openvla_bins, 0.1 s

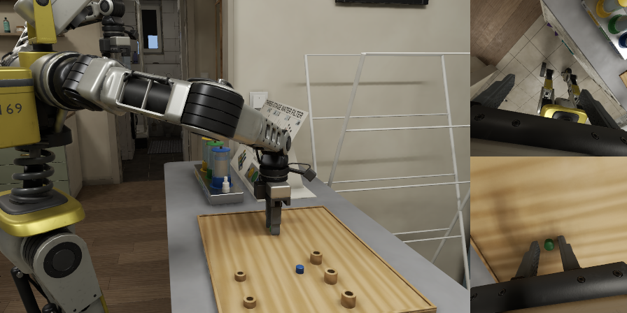R 91 169 908, 0 97 25, 19 25 -95, 32. L -380 -259 1210, 0 97 25, 71 18 -68, 110. Base. Camera 414, 0 -97 -25

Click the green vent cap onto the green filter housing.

128 128 128 128 128 128 0 128 128 128 128 128 128 255 128 128 128
